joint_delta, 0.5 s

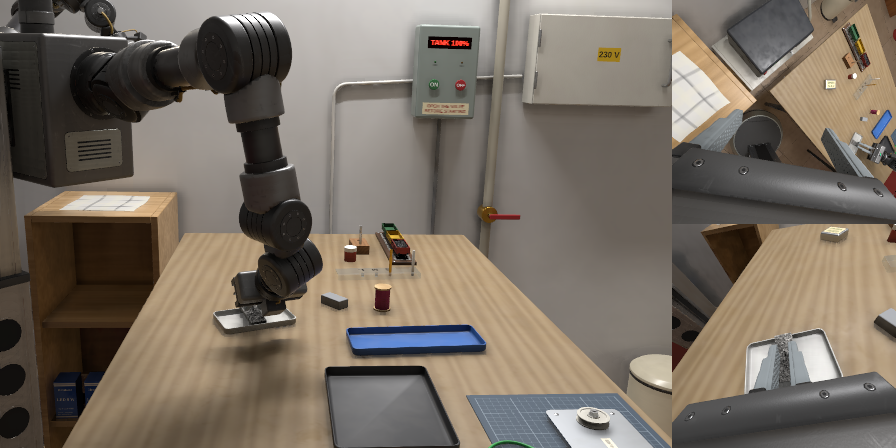R joints 42 109 -125 105 14 51 -153, 124 -513 37, 38 73 -57, 89 -46 0, 13. L joints 125 37 -78 142 -71 20 19, 374 122 354, 26 -35 -90, -21 -93 31, 110. Torso joints 772. Base. Camera -658 -1278 451, 77 58 -24, 61 -79 3

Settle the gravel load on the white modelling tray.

R453598626518428573519500 L500500500499500500499500 B500500500
